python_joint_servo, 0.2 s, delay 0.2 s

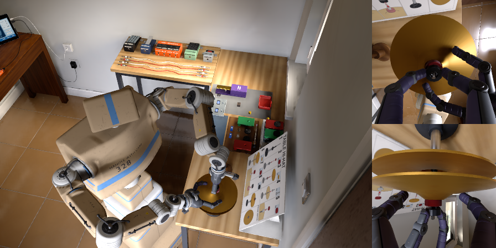R joints 95 14 -107 96 -12 -8 5, 455 116 170, 27 84 -48, -95 31 0, 91, tips 0 -54 146, 0 53 147. L joints 131 0 -132 74 -60 47 -87, 463 136 203, 1 0 -100, 34 -94 0, 22, tips 0 19 144, 0 -19 144. Torso joints 435. Base. Camera 811 -486 1467, -41 50 -76, 79 62 -2
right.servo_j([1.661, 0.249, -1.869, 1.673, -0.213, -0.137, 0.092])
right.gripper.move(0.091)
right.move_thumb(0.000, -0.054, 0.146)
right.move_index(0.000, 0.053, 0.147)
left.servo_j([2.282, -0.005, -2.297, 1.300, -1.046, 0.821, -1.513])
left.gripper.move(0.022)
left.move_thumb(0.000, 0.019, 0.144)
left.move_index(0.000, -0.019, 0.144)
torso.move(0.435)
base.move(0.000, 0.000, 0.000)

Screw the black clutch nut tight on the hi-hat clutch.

right.servo_j([1.663, 0.247, -1.869, 1.673, -0.216, -0.138, 0.093])
right.gripper.move(0.090)
right.move_index(0.000, 0.053, 0.146)
left.servo_j([2.301, -0.006, -2.311, 1.322, -1.011, 0.832, -2.400])
left.gripper.move(0.007)
left.move_thumb(0.000, -0.008, 0.130)
left.move_index(0.000, 0.022, 0.120)
torso.move(0.434)
